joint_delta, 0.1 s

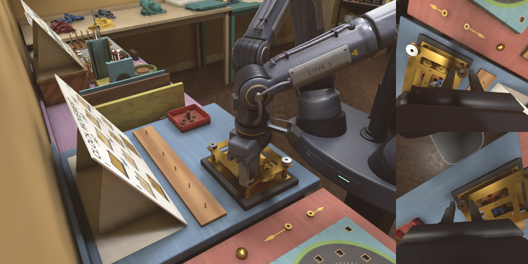R joints -41 20 -24 111 -13 58 47, 387 -130 79, 0 0 -100, 37 93 0, 32. L joints -36 42 -16 80 -8 67 -39, 501 28 81, 0 0 -100, 92 39 0, 32. Torso joints 454. Base. Camera 835 442 553, -38 -74 -55, -87 48 -5

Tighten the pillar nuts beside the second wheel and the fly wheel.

R552493565499476506209500 L456511430499550498780500 B500500500
